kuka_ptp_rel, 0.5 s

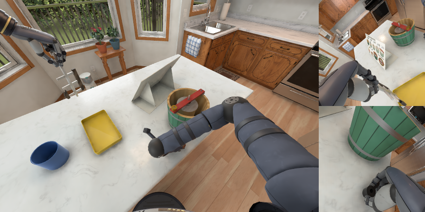R joints 74 12 -119 109 50 -101 161, 389 -74 23, 0 1 -100, 61 -79 -1, 11, tips 16 29 124, 16 65 125, 6 44 71, -10 40 63, -21 39 57. L joints 97 57 -68 64 107 -89 -41, 595 392 427, 0 0 -100, -60 80 0, 0, tips 18 -38 124, 25 -52 126, 6 -54 125, -10 -43 56, -22 -42 51. Torso joints 874. Base. Head -2 48. Camera 129 -2 664, 67 -2 -74, -4 -100 0

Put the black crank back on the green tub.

R: PTP_REL {A1 1.72, A2 0.64, A3 1.51, A4 2.42, A5 1.49, A6 -1.84, A7 -0.60}
R: GRIP(0.0)
R: SET_middle({middle_x 0.1, middle_y 0.1, middle_z -4.1})
R: SET_ring({ring_x 0.1, ring_y -0.1, ring_z -3.0})
R: SET_little({little_x -0.5, little_y -0.1, little_z -1.9})
L: PTP_REL {A1 -0.01, A2 0.05, A3 0.01, A4 0.06, A5 0.01, A6 0.01, A7 0.02}
